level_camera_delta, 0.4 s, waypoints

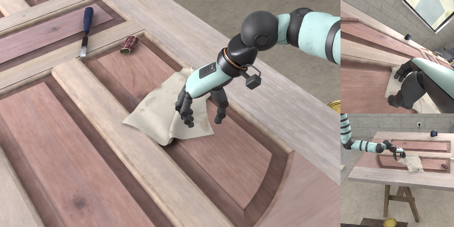R 8 721 785, -2 100 0, -100 -2 2, 44, tips 15 17 125, 23 76 125, 5 77 125, -13 77 122, -34 77 109. Base. Camera 1563, -6 66 75, 100 9 0

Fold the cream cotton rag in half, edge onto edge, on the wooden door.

R496531498500500500501t500501500i500500500m500500500r500500500l500500500
